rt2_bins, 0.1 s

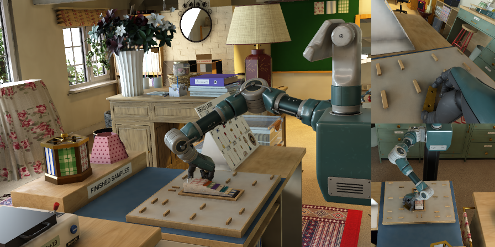R 571 -235 37, 22 -26 -94, -76 -65 0, 34, tips 15 13 124, 16 80 126, 6 44 72, -10 40 63, -21 39 57. Camera -43 1227 597, 40 -89 -21, -91 -40 -6

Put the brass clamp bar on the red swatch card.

0 128 128 128 128 128 128 203 128 129 128 128 127 128 128 128 127 128 128 128 129 128 127
